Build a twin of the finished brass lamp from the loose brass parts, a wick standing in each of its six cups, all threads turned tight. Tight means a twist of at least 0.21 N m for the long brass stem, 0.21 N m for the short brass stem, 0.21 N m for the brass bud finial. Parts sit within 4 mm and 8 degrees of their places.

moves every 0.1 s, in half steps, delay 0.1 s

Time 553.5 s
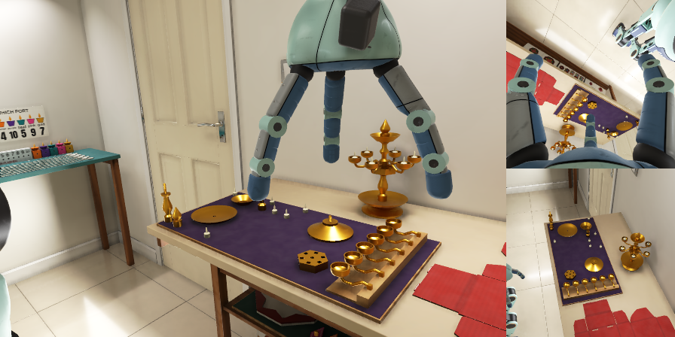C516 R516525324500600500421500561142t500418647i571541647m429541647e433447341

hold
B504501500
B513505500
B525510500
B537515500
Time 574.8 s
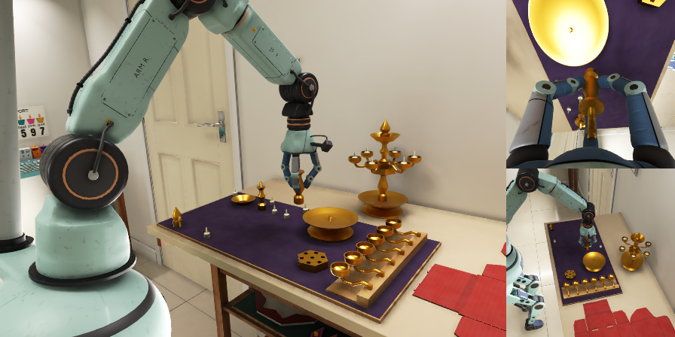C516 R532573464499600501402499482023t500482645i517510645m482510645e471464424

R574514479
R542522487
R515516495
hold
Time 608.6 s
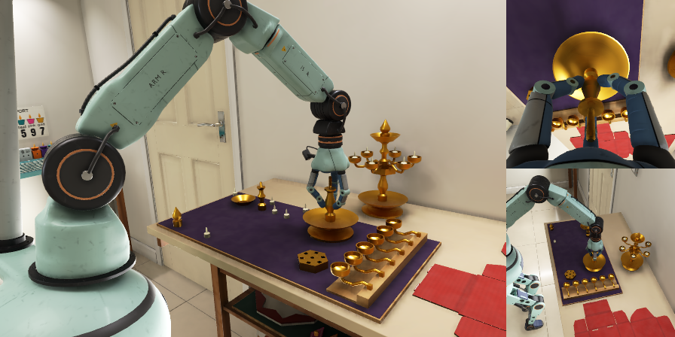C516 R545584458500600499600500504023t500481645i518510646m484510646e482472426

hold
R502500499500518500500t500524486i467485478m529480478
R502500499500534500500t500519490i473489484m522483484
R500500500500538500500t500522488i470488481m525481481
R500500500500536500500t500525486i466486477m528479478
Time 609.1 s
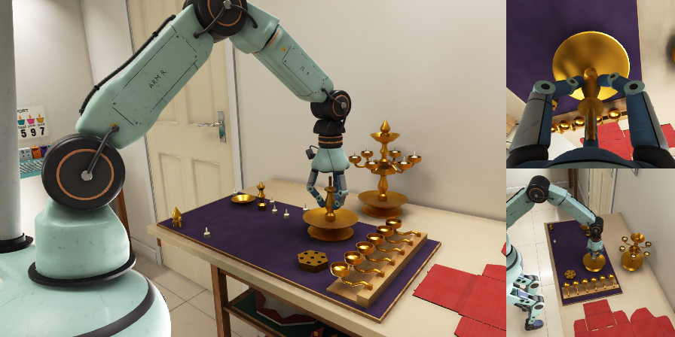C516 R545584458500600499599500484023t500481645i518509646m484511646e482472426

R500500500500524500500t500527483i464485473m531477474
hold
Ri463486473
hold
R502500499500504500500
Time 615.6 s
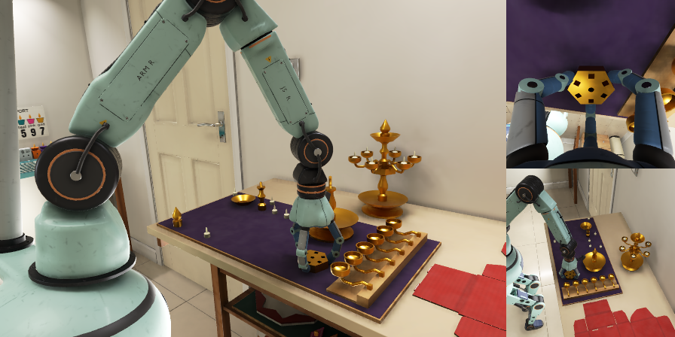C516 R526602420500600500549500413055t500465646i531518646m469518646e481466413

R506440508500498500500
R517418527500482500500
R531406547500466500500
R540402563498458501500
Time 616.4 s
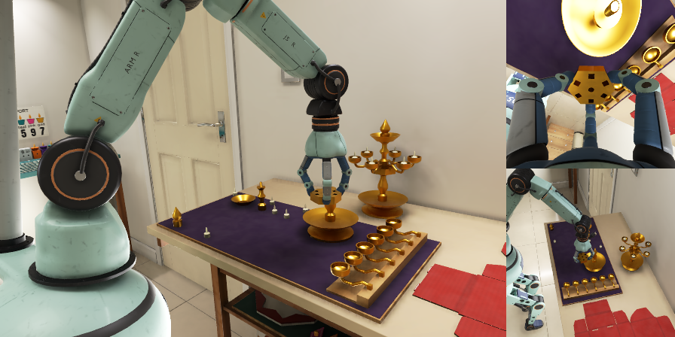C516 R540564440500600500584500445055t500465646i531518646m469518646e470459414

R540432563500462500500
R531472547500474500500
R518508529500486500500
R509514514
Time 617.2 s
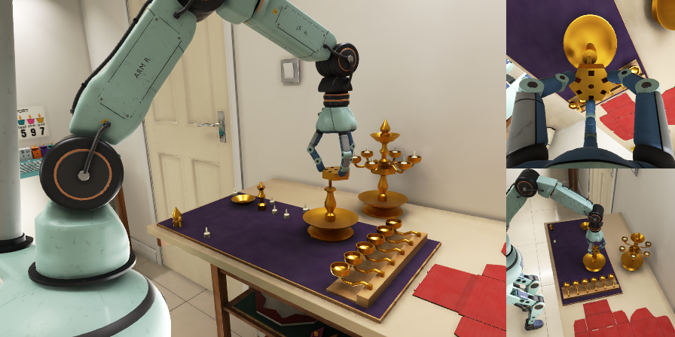C516 R547558451500600500594500465018t500482640i515508640m485509640e474463418

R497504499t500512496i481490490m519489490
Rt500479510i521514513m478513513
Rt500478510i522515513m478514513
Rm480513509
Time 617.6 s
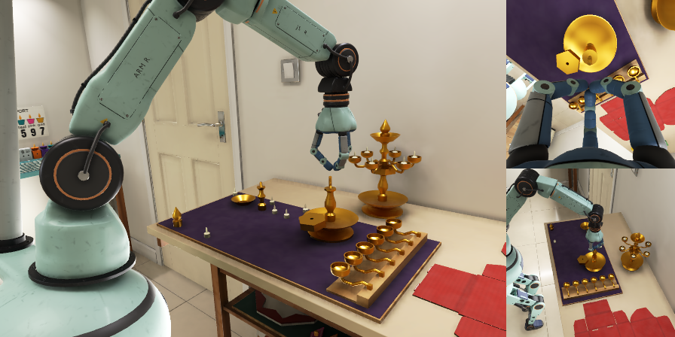C516 R547558451500600500593500464029t500475645i518510644m481510644e474463418

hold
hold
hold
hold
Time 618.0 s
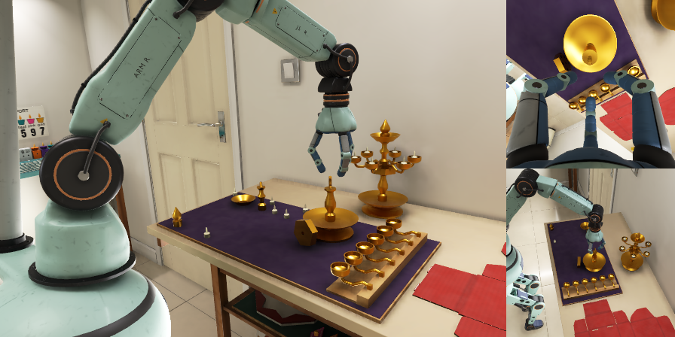C516 R547558451500600500593500464047t500468647i527516647m473516647e474463418

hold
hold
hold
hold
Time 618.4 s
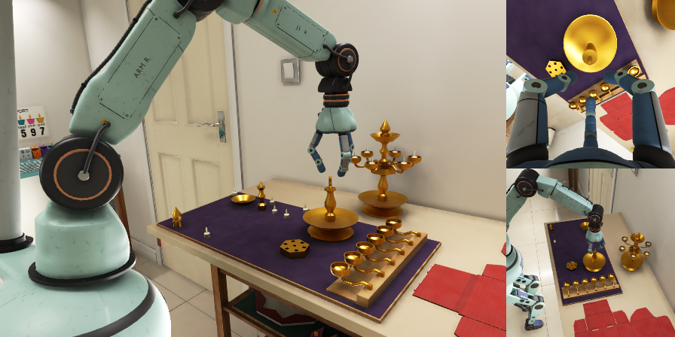C516 R547558451500600500593500464047t500468647i527516647m473516647e474463418

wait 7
R494480496500502500500t500497500i503502500m497501500
R484470490500510500500t500485500i513508500m487507500
R464508479500536500500t500477500i521512500m479512500
R445556468500564500500
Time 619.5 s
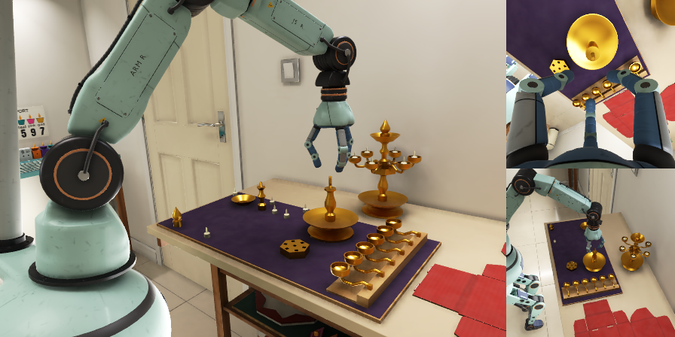C516 R542557449500600500588500453073t500454647i538522647m462522647e471460416

R437576463500576500500
R433582460500582500500
R431584461500582500500m499501500
R435582464500580500500
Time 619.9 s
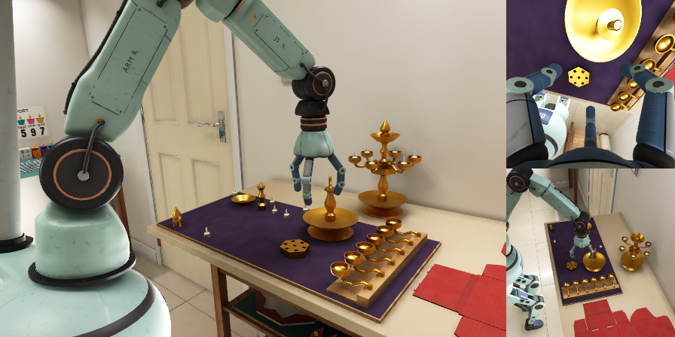C516 R528575441500600500545500411095t500445647i548528647m452528647e467457415

R443580467500572500500
R454574473500558500500
R470560483498534501500
R488544492
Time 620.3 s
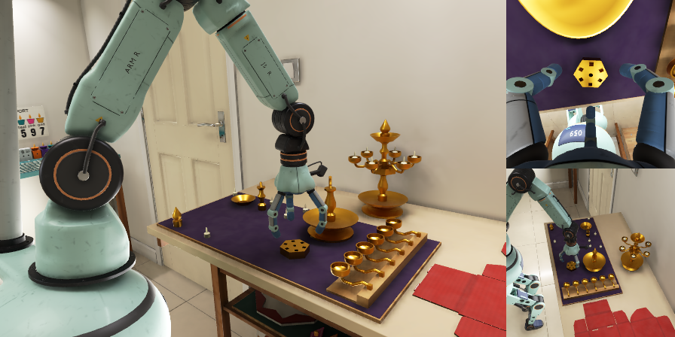C516 R518591435500600500504500400096t500445647i548528647m451528647e470459416

R497524499
hold
hold
hold
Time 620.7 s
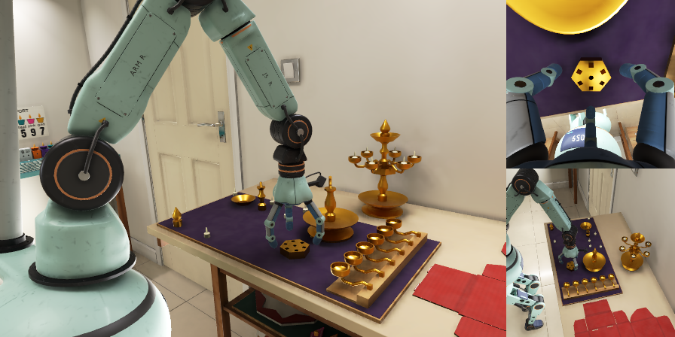C516 R518594435500600500504500400096t500445647i548528647m451528647e472461417

R500500500
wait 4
R500502500
hold
hold
hold
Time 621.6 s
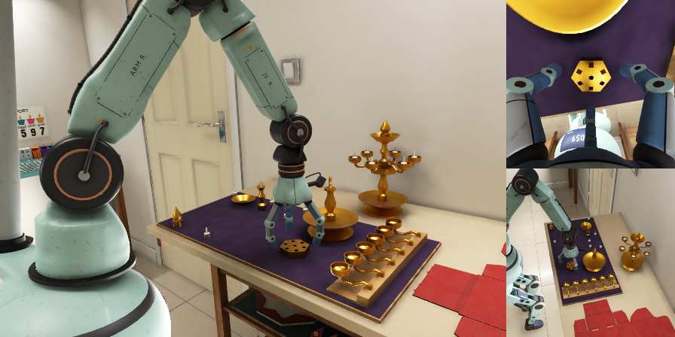C516 R518594435500600500504500400096t500445647i548528647m451528647e472461417

R503516503501502497500t500512500i490494500m510494500
R506532504
R505536502t500510500i490494500m510494500
R502530499t500512500i490494500m510494500
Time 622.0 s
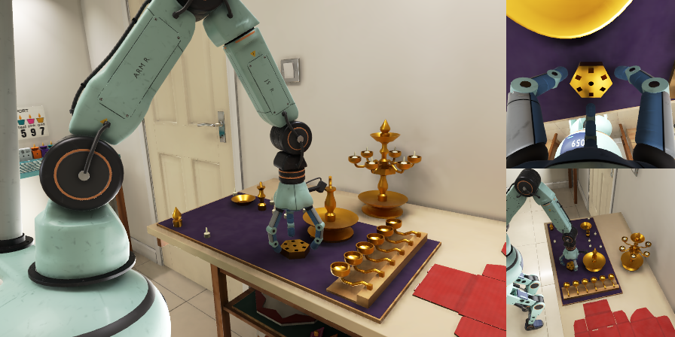C516 R519600435501600500503500400074t500456647i539523647m461523647e475464419

R499516498t500512500i489494500m511494500
R500504500t500503499i496498499m504497499
Rt500512496i484491495m516491495
Rt500524491i471484487m529483487
Rt500531486i463479479m538478478
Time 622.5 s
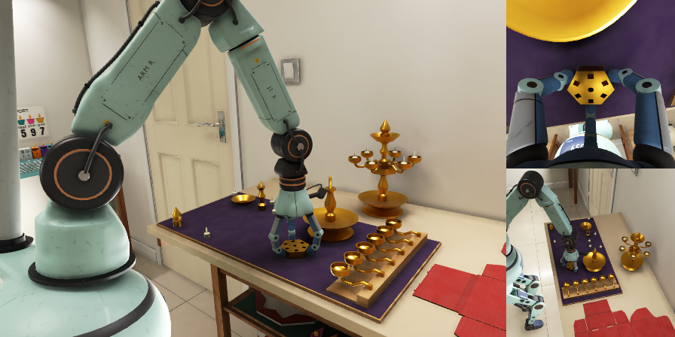C516 R519602435501600500503500400055t500465646i531518646m468518646e477465420

Rt500530487m537478479
hold
Ri465479480
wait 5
R500496500
hold
hold
hold
R500472500
R503446503500498500500
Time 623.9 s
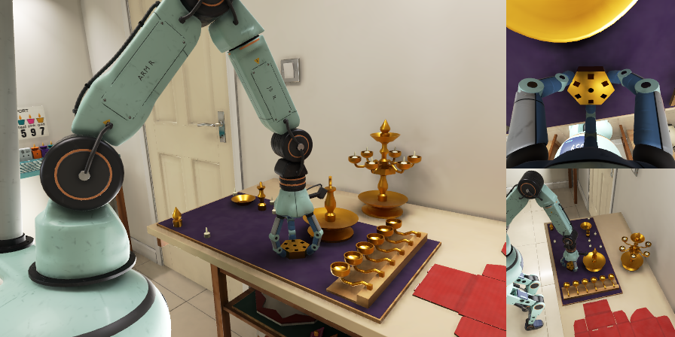C516 R519601435501600500503500400055t500465646i531518646m469518646e475464419

R516422515500496500500
R531406528500492500500
R540400534500490500500
R547400540500488500500
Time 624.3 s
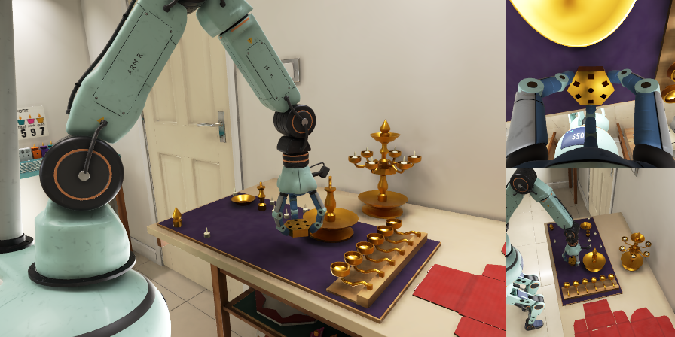C516 R523584439501600500508500400055t500465646i531518646m469518646e467458416

R548402542500488500500
R548404542500488500500
R547414540500490500500
R544430537500490500500
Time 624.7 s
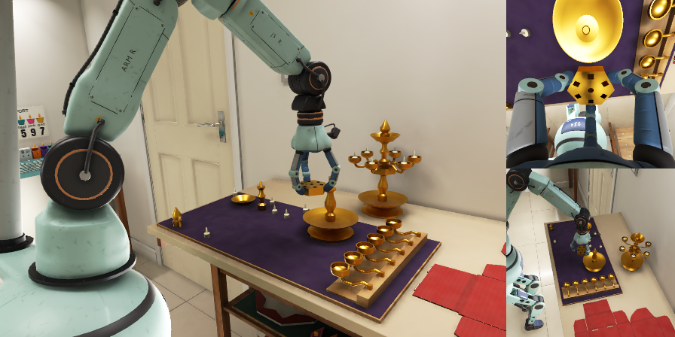C516 R534562448501600500517500401055t500465646i531518646m469518646e466457416

R533472529
R523506520500496500500
R511514510
hold
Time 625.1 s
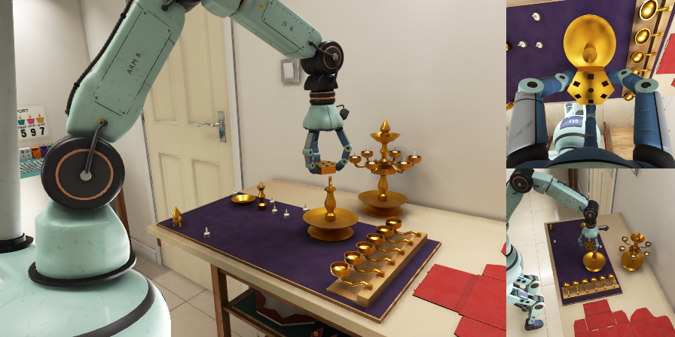C516 R540558454501600500521500402055t500465646i531518646m469518646e470460418

hold
hold
hold
hold
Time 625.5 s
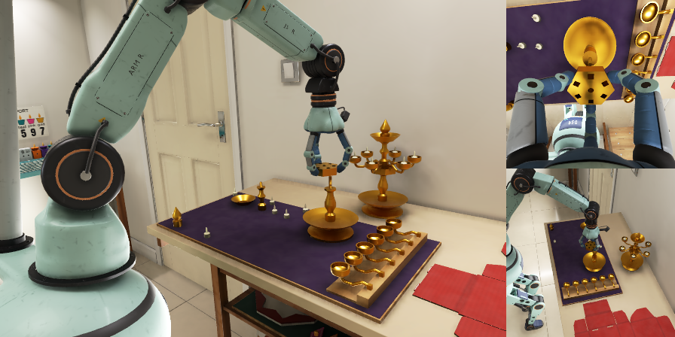C516 R540558454501600500521500402055t500465646i531518646m469518646e470460418

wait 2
Rt500529488i465478480m536477479
hold
R497500499
hold
R500498500
hold
R503496501
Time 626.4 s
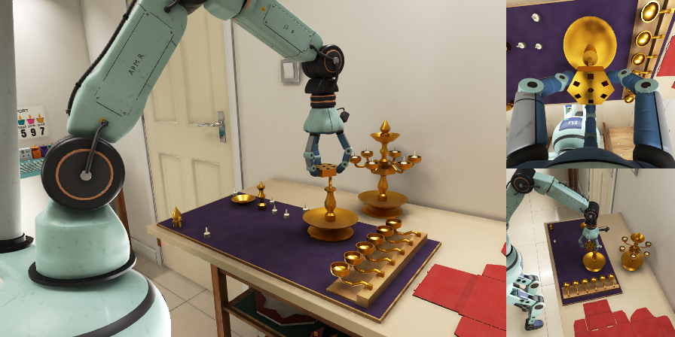C516 R540559454501600500521500402055t500465646i531518646m469518646e470460418

R512500512
R523504525
R523512525
R516514515
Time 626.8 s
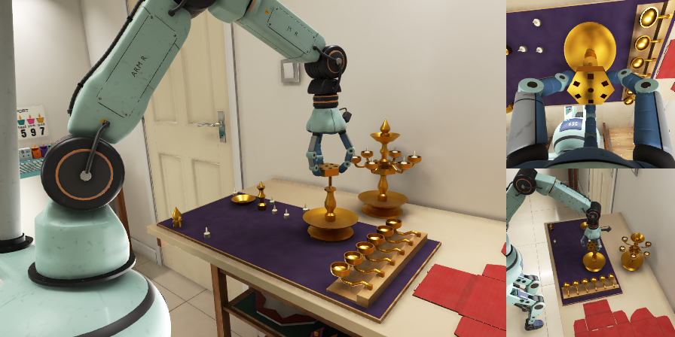C516 R544559457501600500521500402055t500465646i531518646m469518646e473463421

R507508506
hold
hold
hold
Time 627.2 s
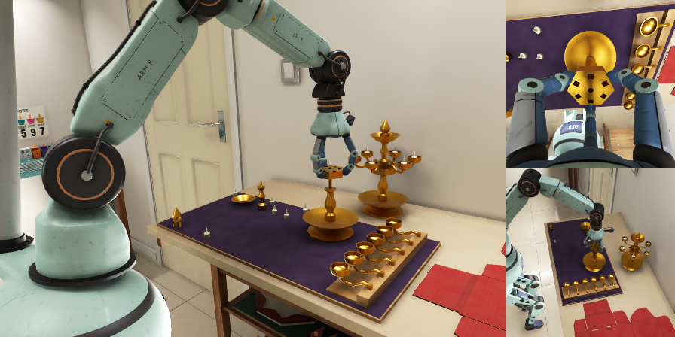C516 R545562458501600500521500402055t500465646i531518646m469518646e474464421

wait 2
R498500501
R498504501
R500506500
R500508500
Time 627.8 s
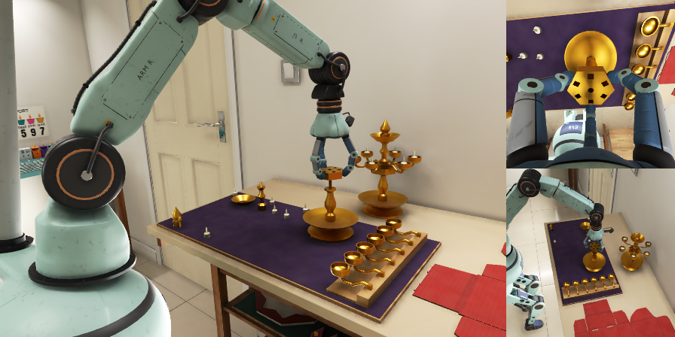C516 R545563458501600500521500402055t500465646i531518646m469518646e475465421

R500510500
R500506500
R499506498
R497508499
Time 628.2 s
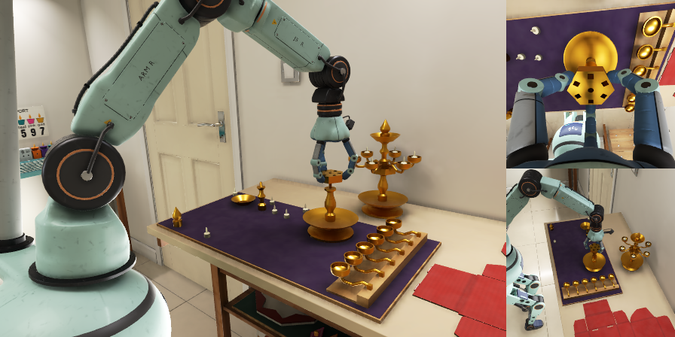C516 R545565458501600500521500402055t500465646i531518646m469518646e475465422

R498508501
R500508500
R499508498
R499506498
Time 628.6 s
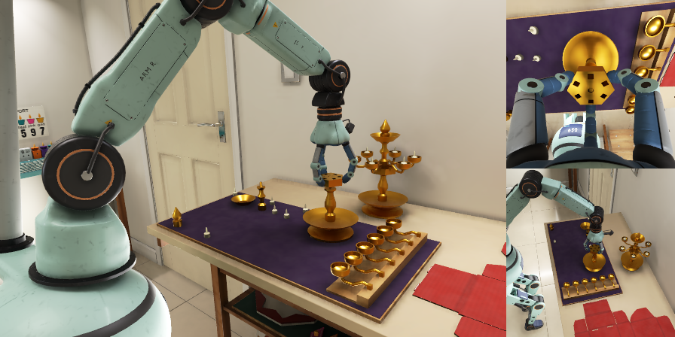C516 R545567458501600500521500402055t500465646i531518646m469518646e476466422

R498506501i465478480m535476479
R498508501
R500508500
R500506500
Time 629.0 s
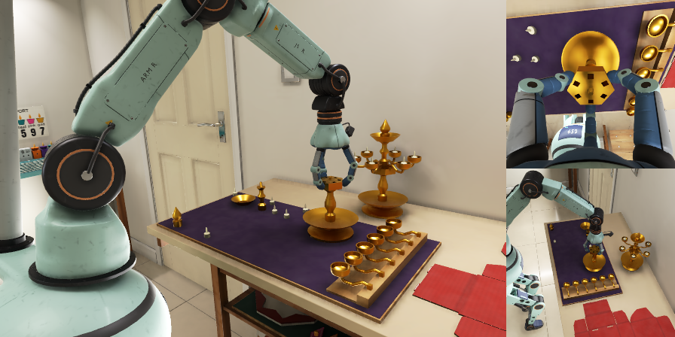C516 R545570458501600500521500402055t500465646i531518646m469518646e477467423

R498504501
hold
hold
R500498500
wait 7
R500500500t500521493i474483488m526482488
R498502501500502500500t500506499i492495498m508494498
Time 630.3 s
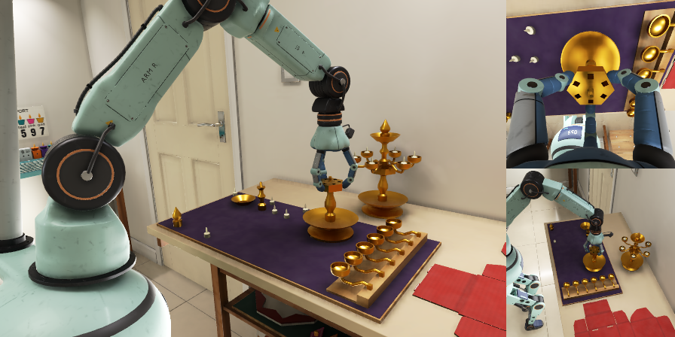C516 R545570458501600500521500402055t500465646i531518646m468518646e477467423

Rt500499500i501501500m499501500
Rt500497500i502502500m497501500
R500500500t500495500i504503500m496502500
R500494500t500486500i512507500m488506500
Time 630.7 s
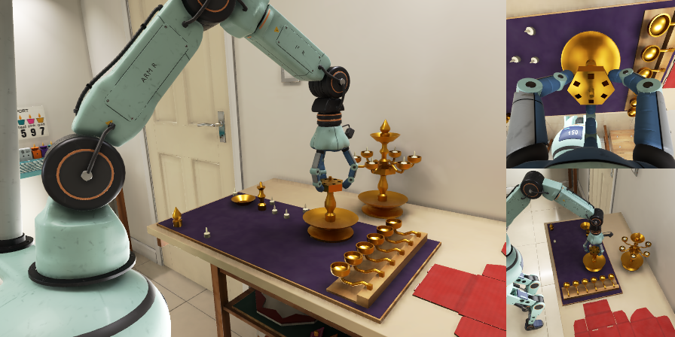C516 R545570458501600500520500402062t500461646i534520646m466520646e477467423

R500474500t500488500m490506500
R497454503500494500500t500493500i507504500m493504500
R481444520500470500500m498501500
R461448545498444501500
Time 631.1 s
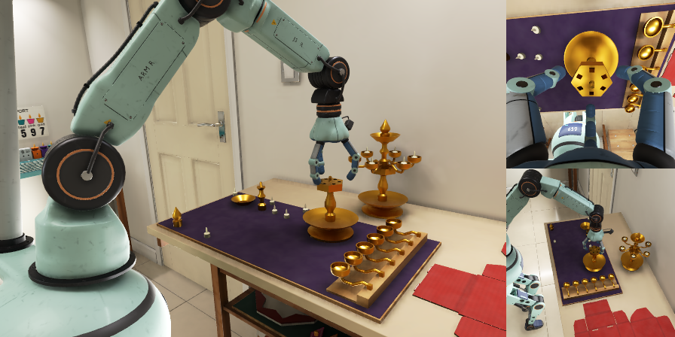C516 R543561460501600500530500405084t500450646i544525646m456525646e473464422

R444476565498426501500
R434506577500412500500
R431522579500406500500
R428526582498404501500
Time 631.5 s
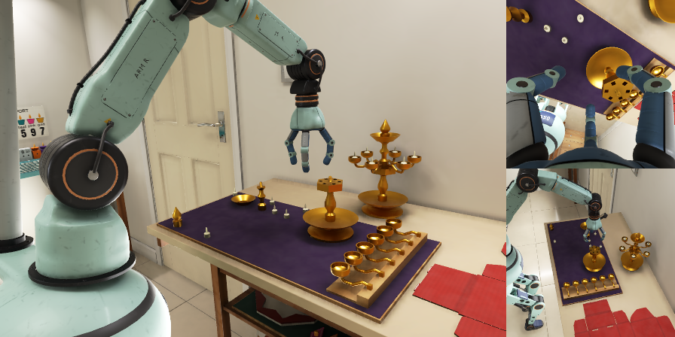C516 R530560476502600500581499441084t500450646i544525646m456525646e467463427

R428526582499404503500
R431526580501406502500
R431526579501406502500
R431528579501406502500
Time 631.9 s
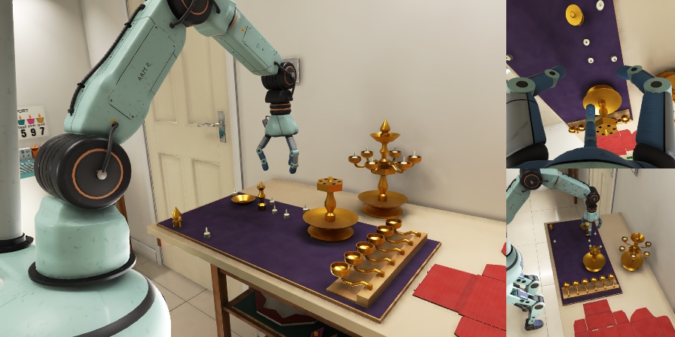C516 R514566494501600499599499511084t500450646i544525646m456525646e464466435

R435530574501412502500
R444536564501424502500
R465538538503454501500
R485538516
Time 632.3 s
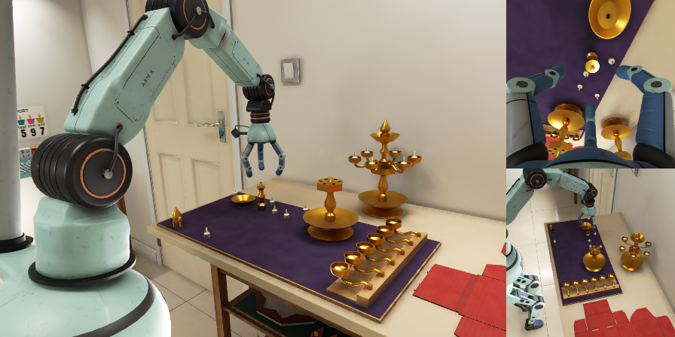C516 R502574507501600500580500560084t500450646i544525646m456525646e461470443

R495524504
hold
R499500498500500500500
hold
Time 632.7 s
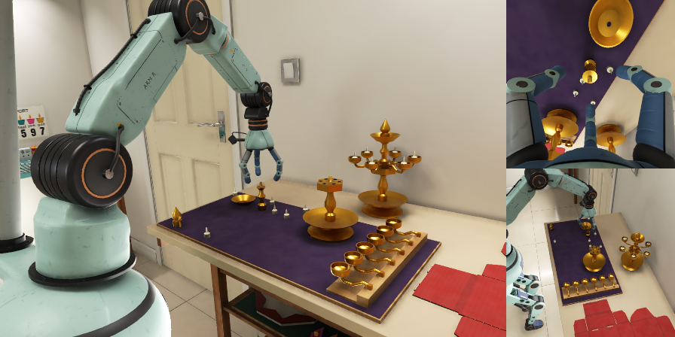C516 R502577508500600500579499561084t500450646i544525646m456525646e462471444

hold
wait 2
R500520500t500512500i490494500m511494500
R500542500
R499558498t500512500i490494500m511494500
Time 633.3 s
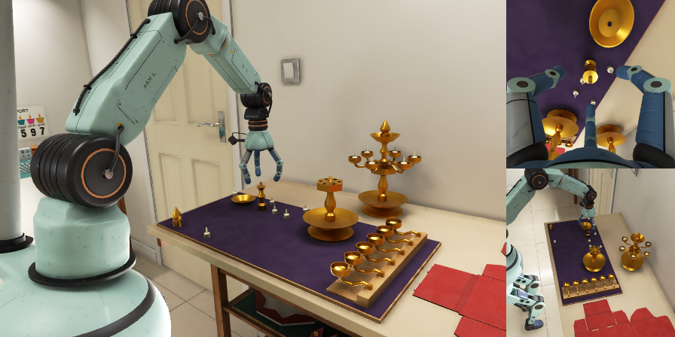C516 R502580508500600500579499561073t500456646i539523646m461522647e463473446

R499566498t500512500i490494500m510494500
R497568499t500511500i490494500m510494500
R498564501t500511500i490494500m510494500
R500550500t500511500i490494500m511494500
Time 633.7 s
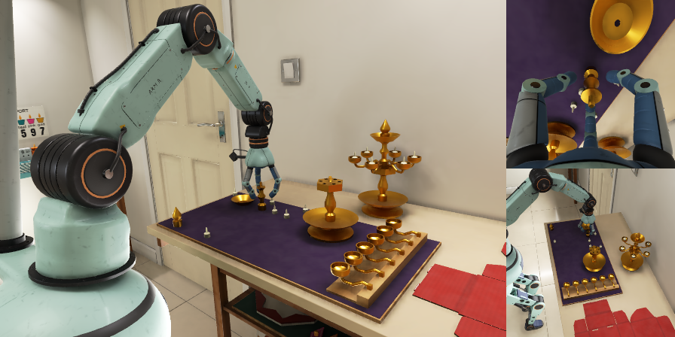C516 R501594508500600500579500561045t500471646i527516647m473515647e466480450

R499536498t500511500i490494500m511494500
R499518498t500510500i490494500m510495500
R500506500t500505500i495497500m505497500
Rt500505497i493496496m508496496
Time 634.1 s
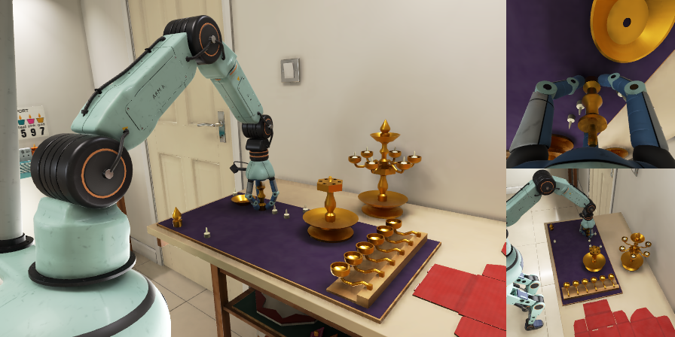C516 R501601508500600500579500561023t500482647i518510648m483510648e467482452

Rt500516491i479488487m521488486
Rt500525485i469482477m531482476
Rt500526484i467481475m533482474
Rt500527483i466481473m533481473
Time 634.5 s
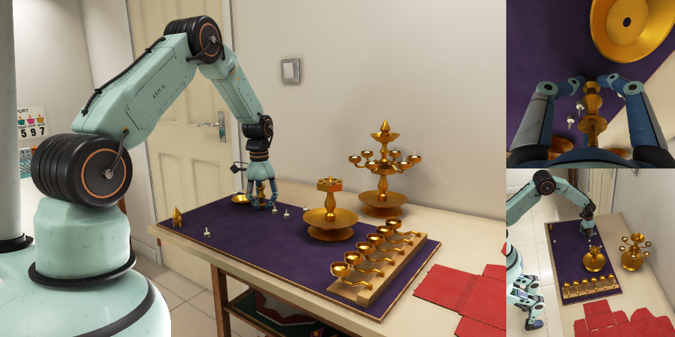C516 R501601508500600500579500561020t500483646i517509646m485509646e467482452

Rt500527483
Rm533480472
Ri466481473
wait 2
R502472499
R507446492500494500500
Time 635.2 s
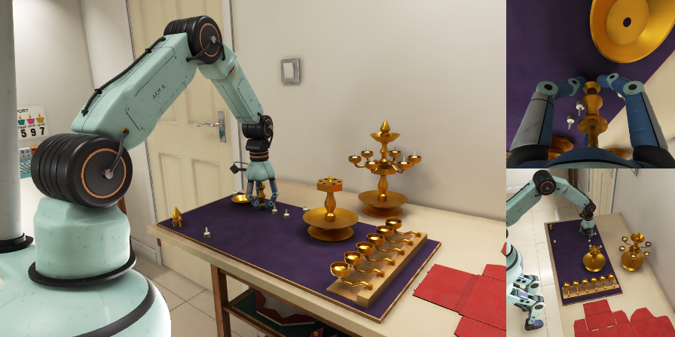C516 R501600508500600500579500561019t500484645i517509646m485509646e466481451

R521436475500464500500
R534438460500430500500
R545442450499410498500
R548446447497404499500
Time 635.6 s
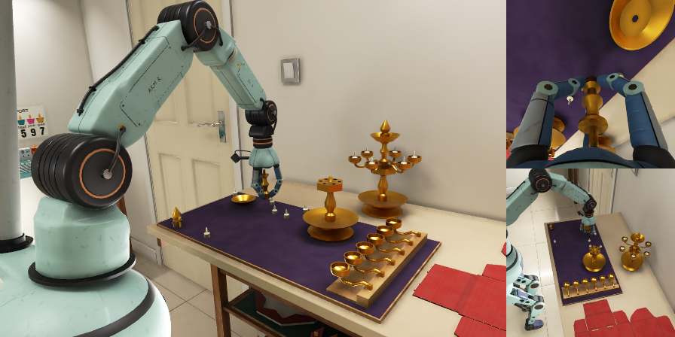C516 R507587501501600501552499585019t500484645i517509646m485509646e466473443

R550448446498402501500
R552448445498400501500
R549450444500400500500
R549448444499400498500
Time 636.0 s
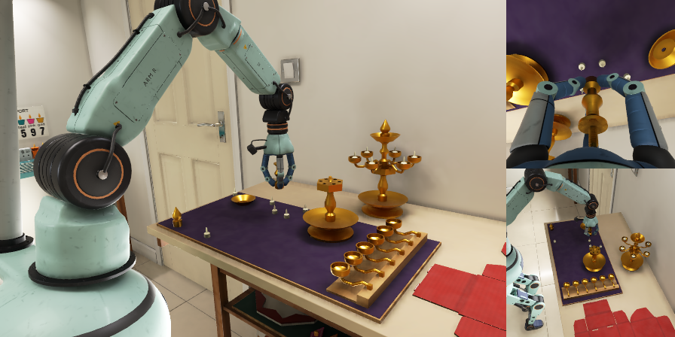C516 R518576489500600500480500598019t500484645i517509646m485509646e467467434

R549450444499402498500
R550450446500404500500
R552448445498400501500
R551452443497400499500
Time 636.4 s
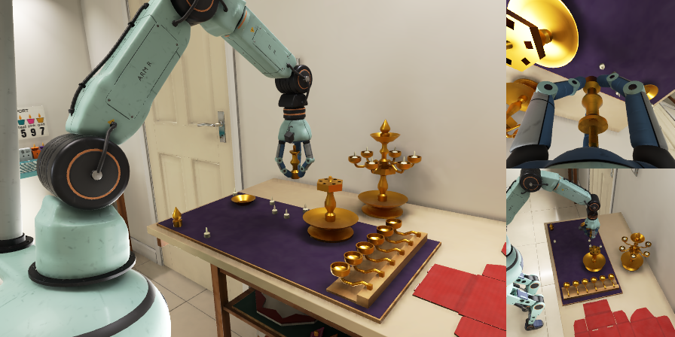C516 R529564477500600501419499559019t500484645i517509646m485509646e469463427

R551460443499402498500
R551470443500408500500
R539490455500434500500
R526506470499460498500
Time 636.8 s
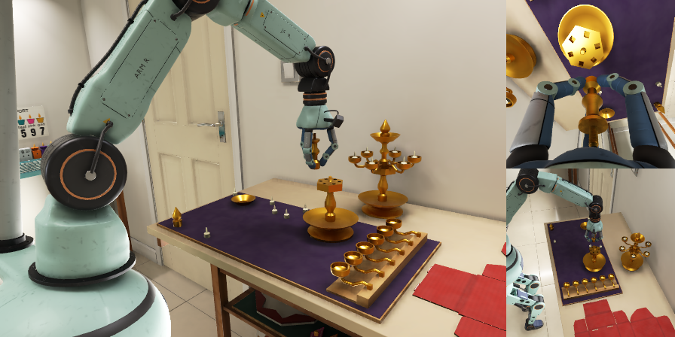C516 R540557464500600501400500493019t500484645i517509646m485509646e472463422

R513508485499482498500
Ri465482472m532479473
hold
hold
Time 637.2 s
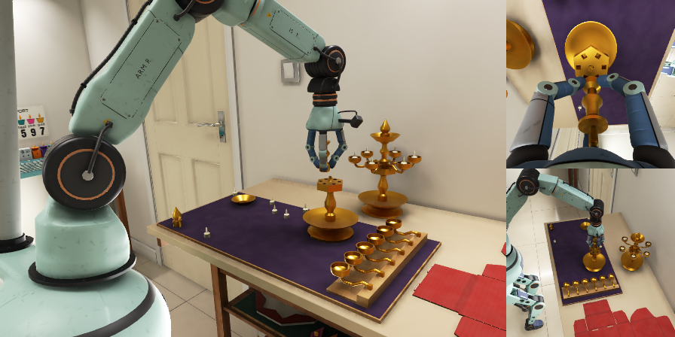C516 R542558461500600501402500480019t500484645i517509646m485509646e473463422

hold
hold
hold
R502500499
R505500496
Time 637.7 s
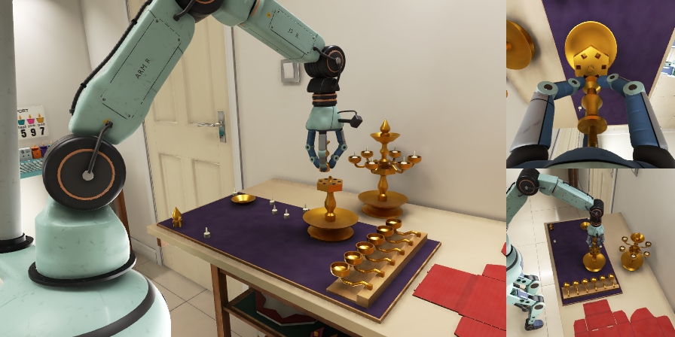C516 R542558461500600500402500481019t500484645i517510646m485508646e473463422

R506502493
R506502493498500501500
R506502493
R506502493
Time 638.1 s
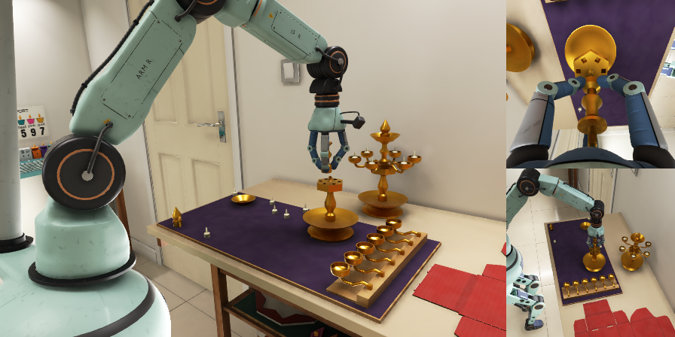C516 R544559460500600500402500481019t500484645i517510646m485508646e474464422

R506502493
R506502493499498498500
R506502495
R504504498
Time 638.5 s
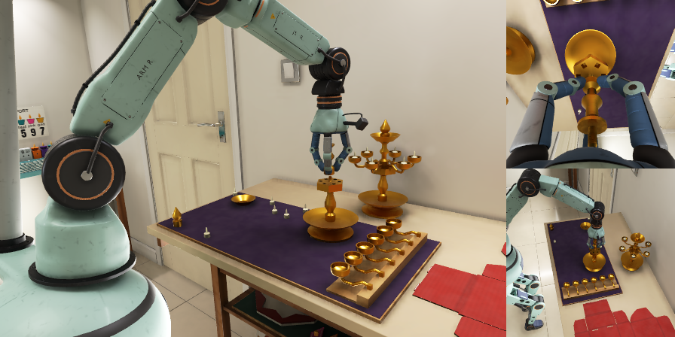C516 R545560458501600499402500480019t500484645i516510646m485508646e474464421

R500506500
R500506500
R500506500
R500506500
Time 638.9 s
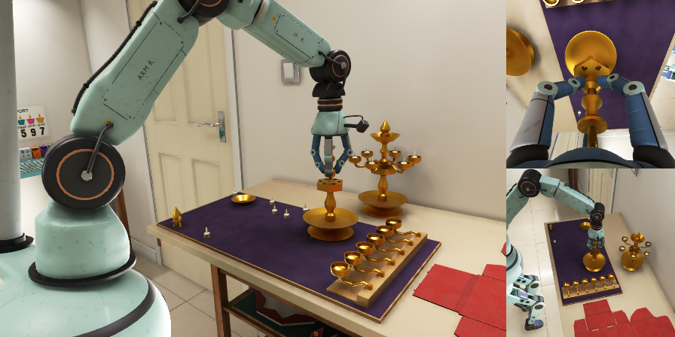C516 R545562458501600499402501480019t500484645i516510646m485508646e475465422

R498506501
R497506499
R499508498i466481473m533481473
R499508498
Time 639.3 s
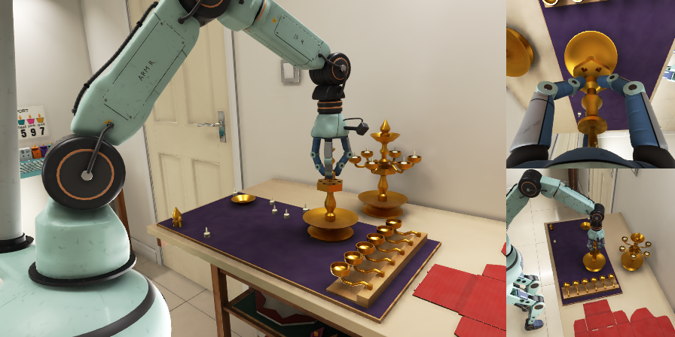C516 R545563458501600499402501480019t500483646i516509646m485508646e475465422

R498506501
R500498500
R499498498
hold
hold
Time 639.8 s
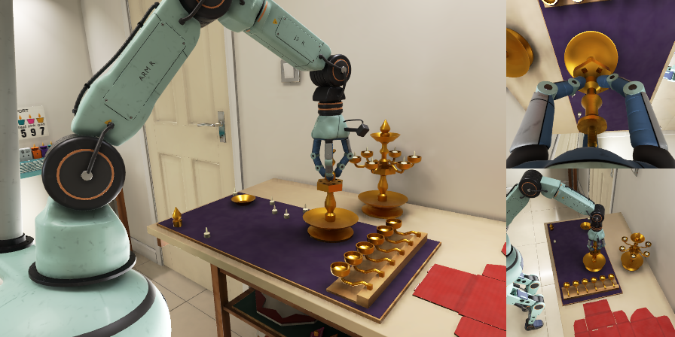C516 R545564459501600499402501480019t500483646i517509646m485508646e475465422

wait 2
R497498499500550500500
R499498498501600502500
R498500496501618502500
R498500496498618501500
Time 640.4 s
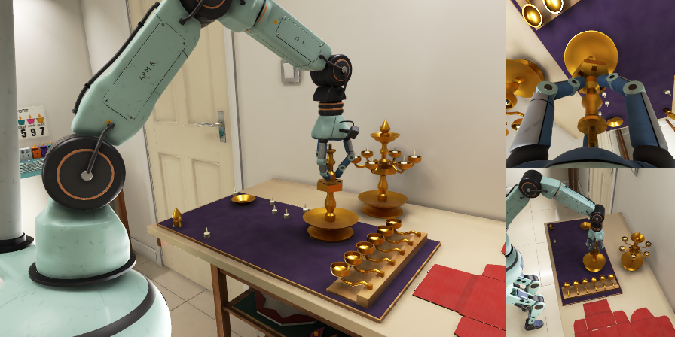C516 R545564458500600500408500539019t500483646i517509646m485509646e476465422

R497498495498616501500
R496498495500616500500
R496500495500618500500
R496498495501618502500
